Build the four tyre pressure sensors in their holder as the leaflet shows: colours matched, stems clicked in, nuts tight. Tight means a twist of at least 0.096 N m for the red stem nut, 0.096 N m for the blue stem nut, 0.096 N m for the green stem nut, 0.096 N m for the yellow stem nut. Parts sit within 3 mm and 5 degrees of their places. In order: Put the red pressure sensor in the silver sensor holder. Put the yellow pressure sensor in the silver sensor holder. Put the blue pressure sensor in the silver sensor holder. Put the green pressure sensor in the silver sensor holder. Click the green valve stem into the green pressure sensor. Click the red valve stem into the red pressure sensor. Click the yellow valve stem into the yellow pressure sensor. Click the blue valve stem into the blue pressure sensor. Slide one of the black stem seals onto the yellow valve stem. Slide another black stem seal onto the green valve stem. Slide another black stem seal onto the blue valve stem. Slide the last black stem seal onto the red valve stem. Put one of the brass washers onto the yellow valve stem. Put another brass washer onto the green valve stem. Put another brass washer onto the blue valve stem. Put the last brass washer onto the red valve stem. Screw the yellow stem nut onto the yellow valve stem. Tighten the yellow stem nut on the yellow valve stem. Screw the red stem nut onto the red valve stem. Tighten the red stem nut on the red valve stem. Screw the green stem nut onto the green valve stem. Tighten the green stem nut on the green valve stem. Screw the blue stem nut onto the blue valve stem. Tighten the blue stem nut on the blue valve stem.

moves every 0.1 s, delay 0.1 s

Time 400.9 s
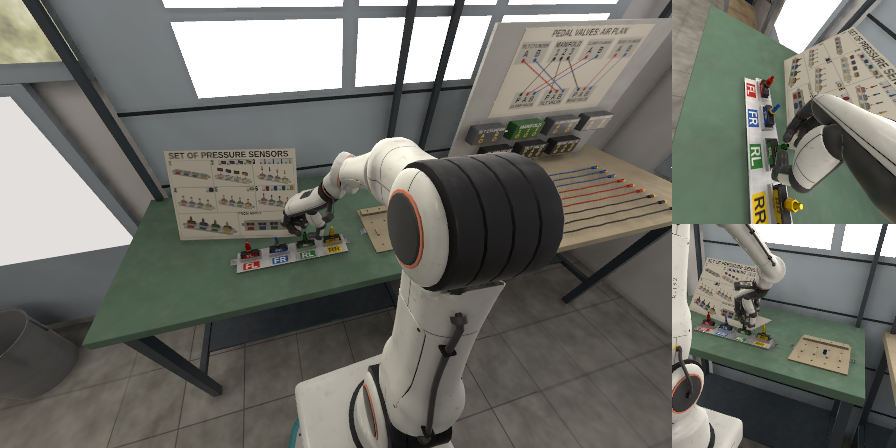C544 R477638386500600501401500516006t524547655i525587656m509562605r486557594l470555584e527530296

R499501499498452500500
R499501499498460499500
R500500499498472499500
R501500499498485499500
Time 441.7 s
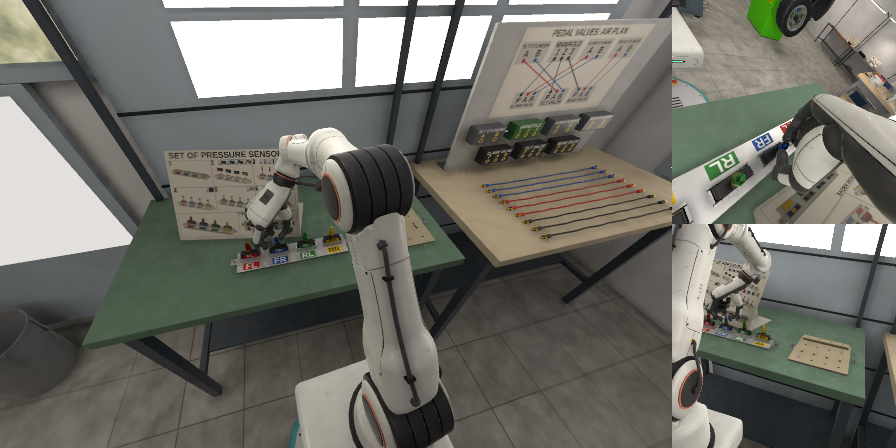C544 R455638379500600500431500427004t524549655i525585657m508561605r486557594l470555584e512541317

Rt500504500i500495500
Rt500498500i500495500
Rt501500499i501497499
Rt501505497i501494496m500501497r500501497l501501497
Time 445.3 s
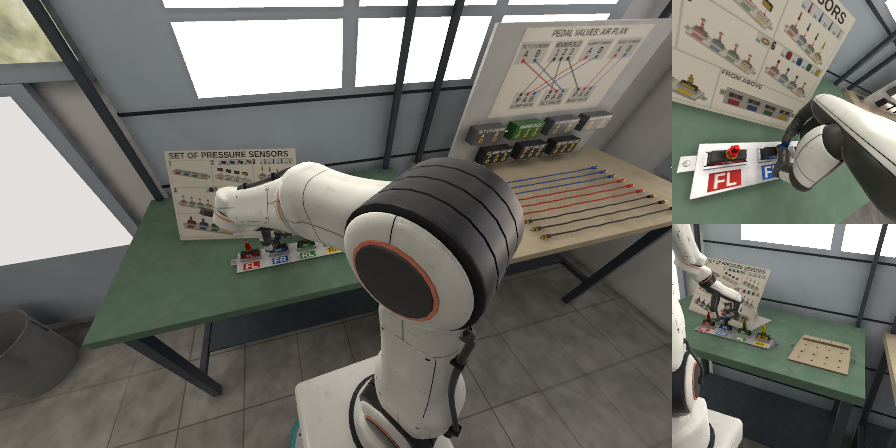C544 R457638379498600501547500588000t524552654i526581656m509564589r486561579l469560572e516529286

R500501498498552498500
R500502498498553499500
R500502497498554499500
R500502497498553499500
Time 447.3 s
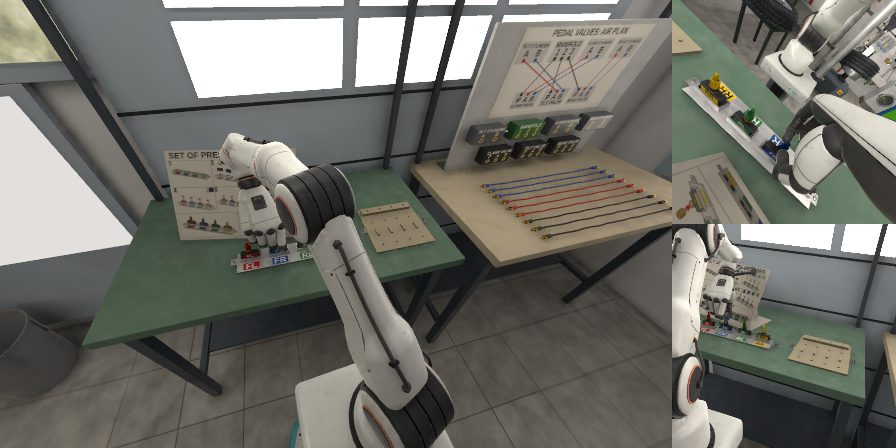C544 R455638378499600500562501421007t524547654i525586656m509564589r486561580l469560572e493552322

R501498498500448499500
R502498499500447499500m500499504r500499502l501498503
R503498499501447499500t501500500m500499508r500499502l501499504
R502498499501447499500m500500508r500496506l501497507
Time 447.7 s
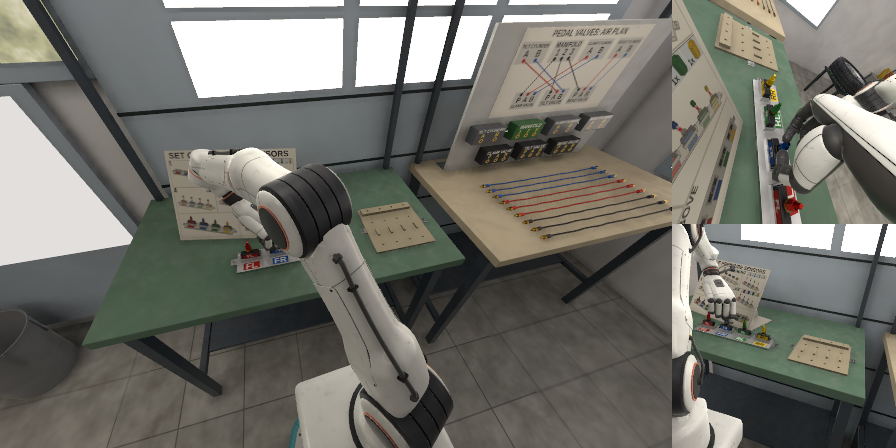C544 R456638378499600499599501489007t524547654i525586656m509563594r486560582l469558575e494543309

R502498500501447500500m500500508r500496506l500499505
R502498500501448500500m500499507r500497506l500500504
R501498500501448500500m500498506r500498504l501500502
R501498500501448501500r500500503l501500502
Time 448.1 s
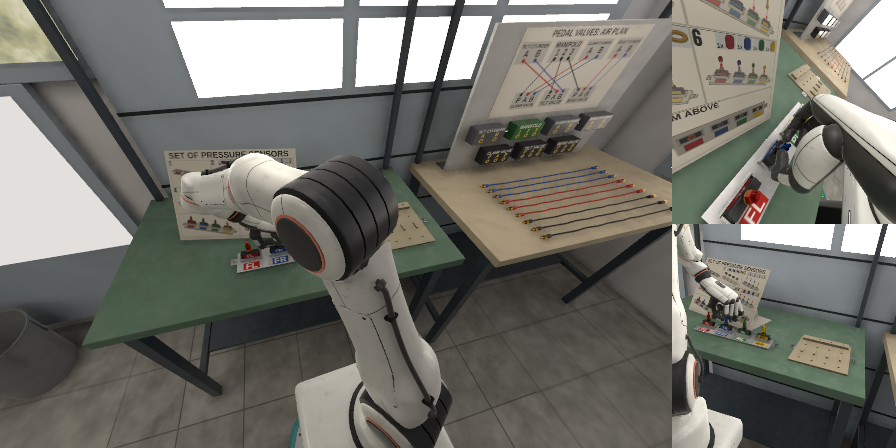C544 R457638379500600499577500564006t524547654i525586656m509562603r486556589l469557581e506533294

R501498500501449501500r500500503
R501497500502452501500l500499502
R501497500502456501500m500500501r500501502
R501498499501461502500r500501502
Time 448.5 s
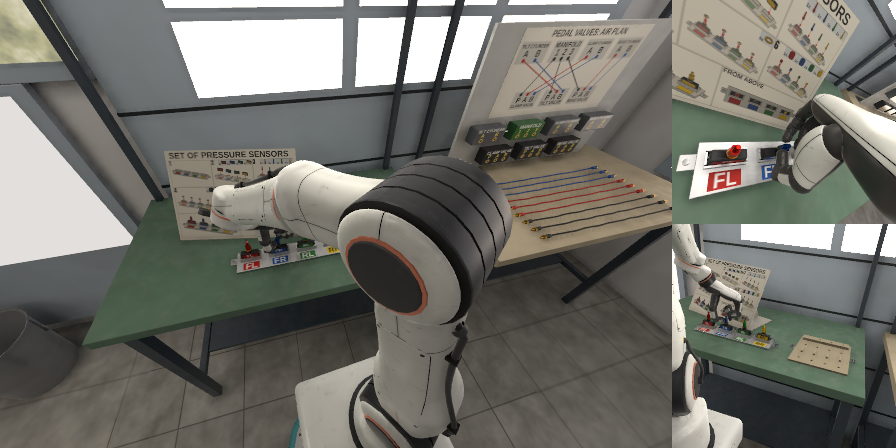C544 R456638380501600499515501599006t524547654i525586656m509561605r486556592l469556583e522527282

R501498500500469502500l501499501
R502498501501477502500
R501498501501482502500
R501498500501483501500
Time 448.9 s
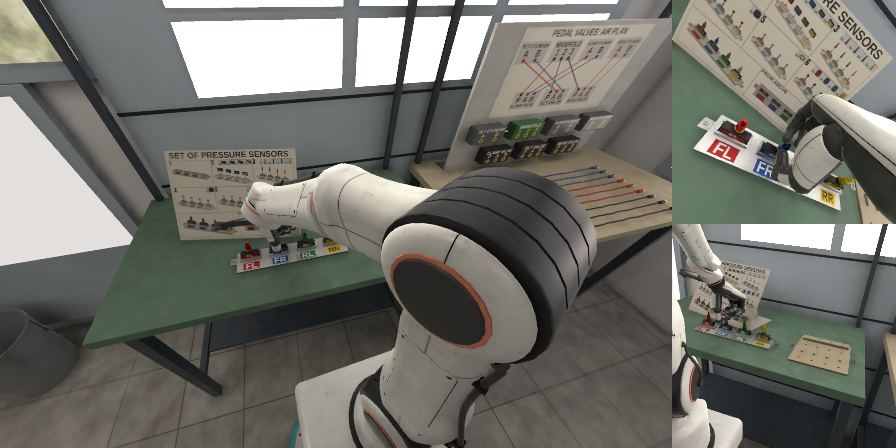C544 R456638380501600499476501597006t524547654i525586656m509561605r486557594l470555584e527527278

R501498500500483501500
R501499501500484501500
R501499502500484501500
R501499501500484501500
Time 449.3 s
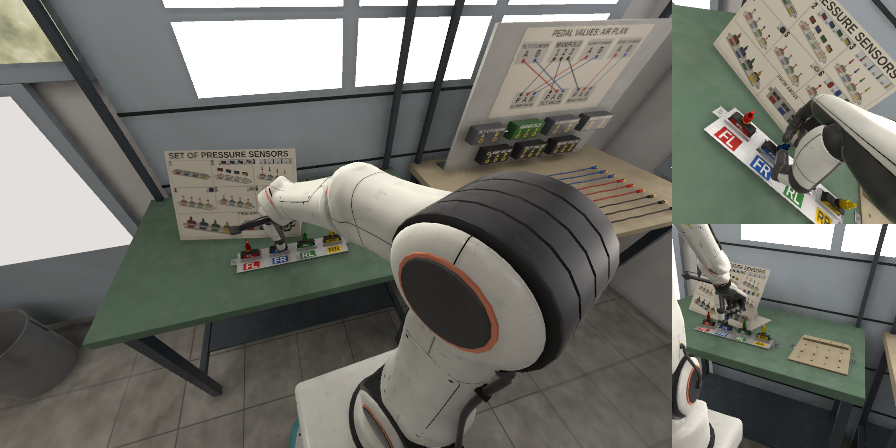C544 R456638380501600500452501588006t524547654i525586656m509561605r486557594l470555584e528527278

R501499501500485501500
R501499501500485501500
R501499501500485501500
R501499500500485501500
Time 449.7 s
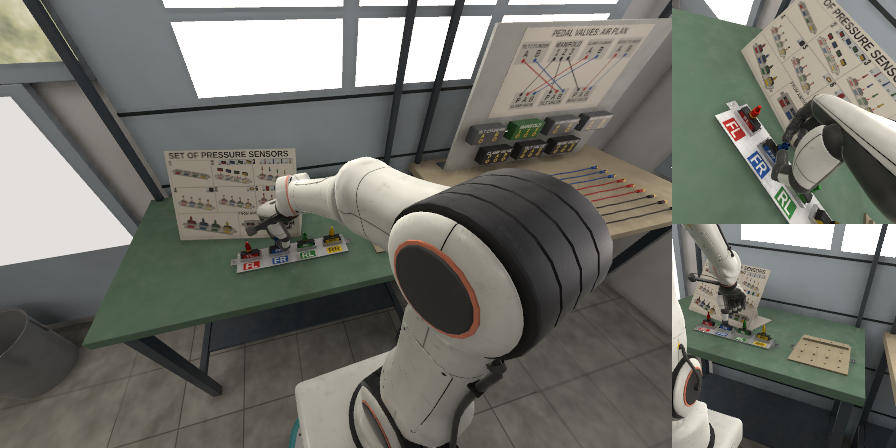C544 R456638380501600500433501574006t524547654i525586656m509561605r486557594l470555584e527527279

R500499500500485501500
R500499500499482501500
R500499500499478501500
R500499501500477501500
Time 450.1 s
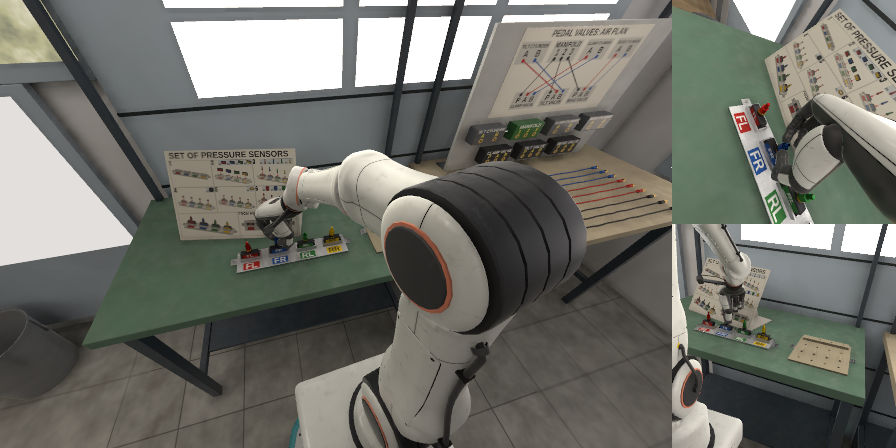C544 R456638380501600500415500552006t524547654i525586656m509561605r486557594l470555584e526527284

R500499500499476501500
R499499500499472500500
R499500500499466500500
R499500499499460500500
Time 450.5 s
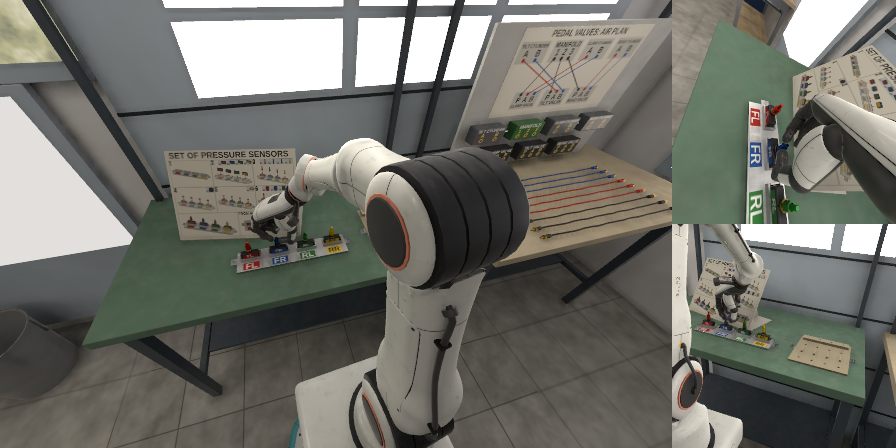C544 R455638380501600501401500511006t524547654i525586656m509561605r486557594l470555584e523530294

R500500499499454500500
R500500499498451500500
R500501499497457500500
R500501499498467499500
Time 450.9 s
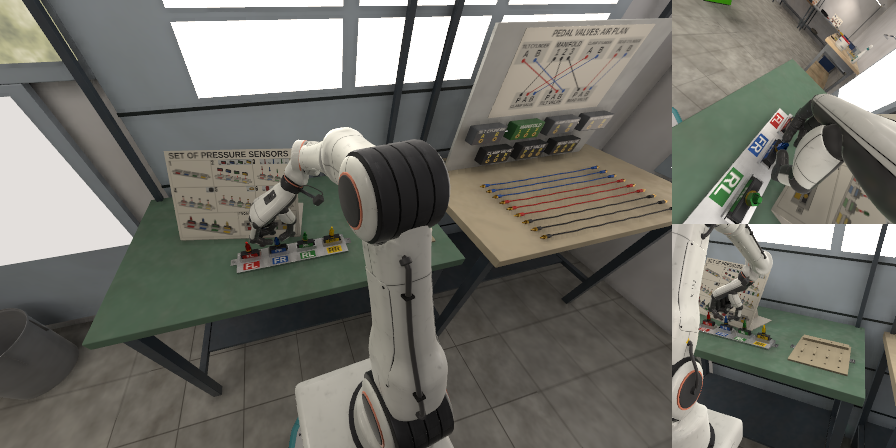C544 R455638380499600502416500446006t524547654i525586656m509561605r486557594l470555584e516537312

R500500499498482499500
R501499499498494499500
hold
hold
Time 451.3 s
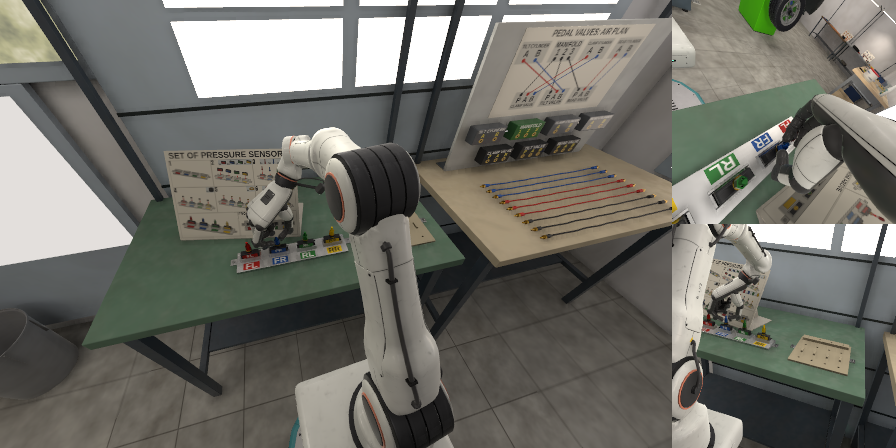C544 R455638379499600500426500432006t524547654i525586656m509561605r486557594l470555584e513540316

hold
hold
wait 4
R500499499500495500500
R500499498500490500500t500502500i500497500
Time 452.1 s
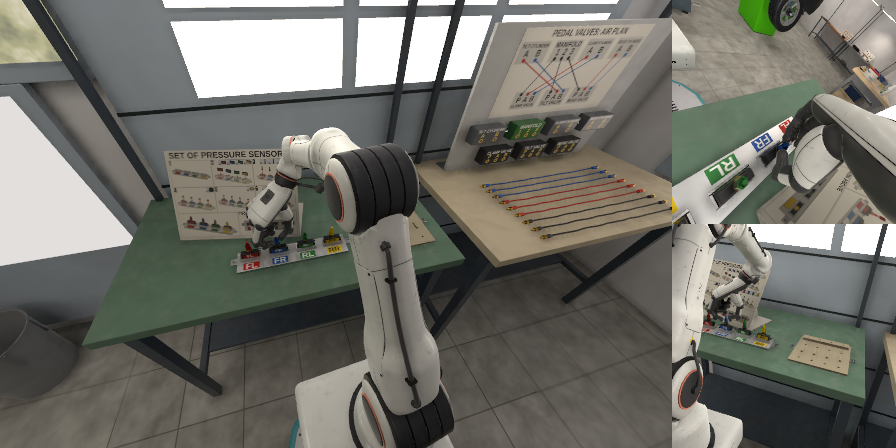C544 R455638380500600500428500431006t524547654i525586656m509561605r486557594l470555584e513540317

Rt500505500i500495500
R501499499500498500500
Rt500499500i501495500
Rt500499500i500498499
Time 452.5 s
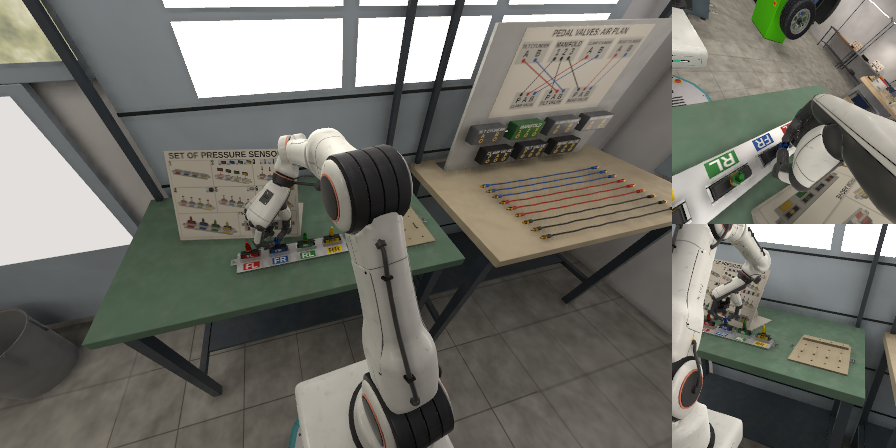C544 R455638379500600500433500426001t524550654i526583657m509561605r486557594l470555584e512541318

Rt501504498i501495497m500500497r500501497l500501498
Rt501511496i501492495m500499495r500500496l501500496
Rt501511495i502491495r500500496l501501496
R501499499500501500500t501511496i502490496m500500495r500500496l501501496
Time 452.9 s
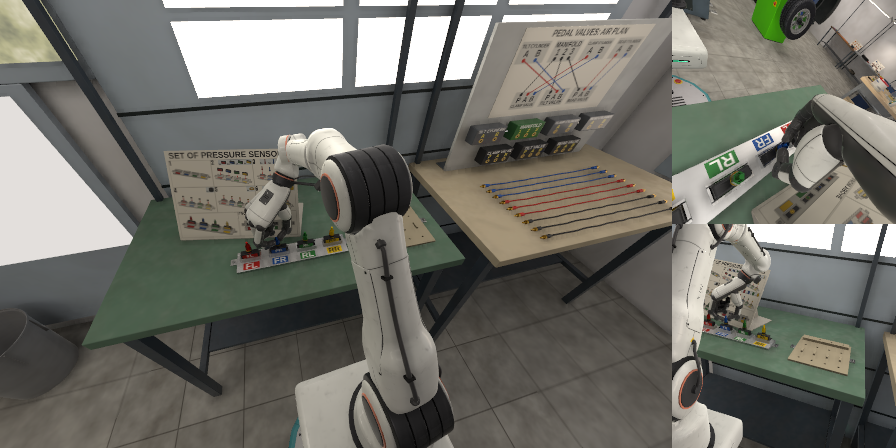C544 R455638379500600500433500426000t525551654i526581656m509561601r486557590l470556581e512541318

R501500500500508500500m500500495r500500496l501501496
R501501500500517500500r500500496
R501500500500533500500m500500496r500501496l500501497
R502500500501546500500m500500496r499501496l500501497
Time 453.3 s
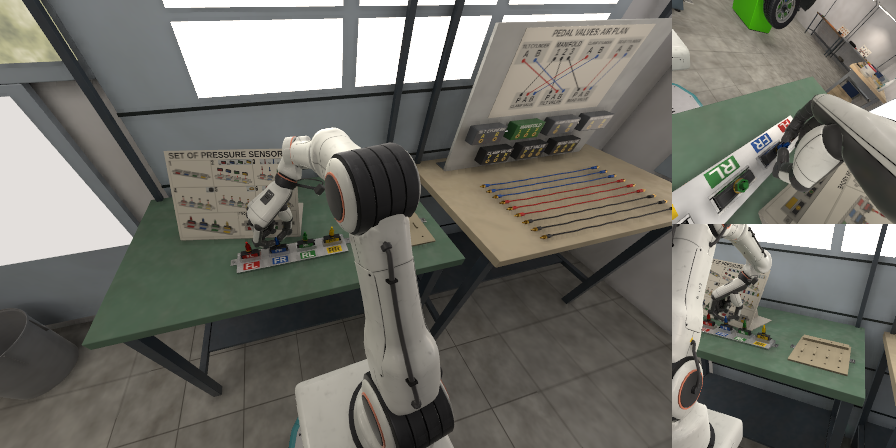C544 R454638379501600499415500447000t524551654i526581656m509561596r487557585l470557577e515538313

R503500500501551501500
R503500500502549501500m500501496r499501497l500501497
R503499500502543501500
R503499499502535501500
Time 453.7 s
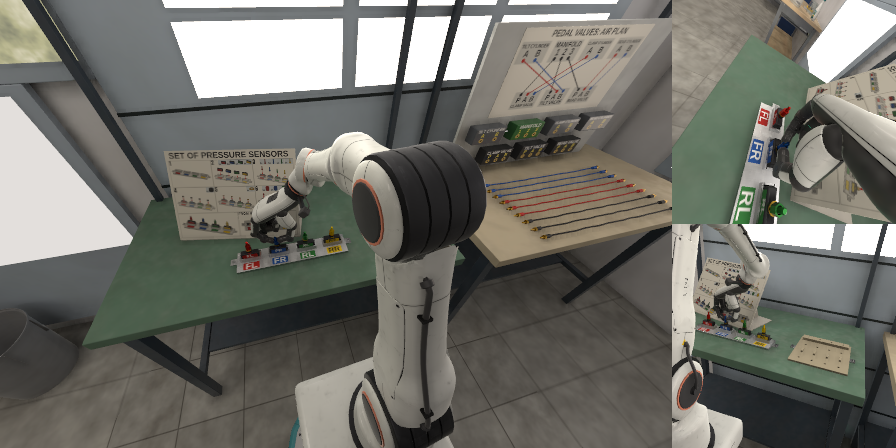C544 R455638380500600498401501516000t524551654i526581656m509562591r486558581l469559573e522530295

R502499499502531500500m500502498r500502498l500501499
R502500499502529500500
R502500499502523500500
R501499499501518500500r500502499
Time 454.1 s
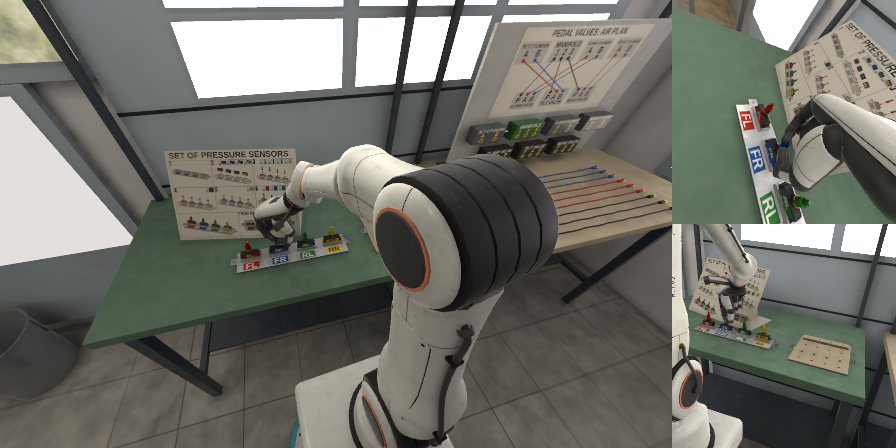C544 R456638380500600499417500555000t524551654i526581656m509564589r486560580l469560572e526527284

R501500499501516499500
R501500499501515499500
R501500498501515500500
R501500498501515500500
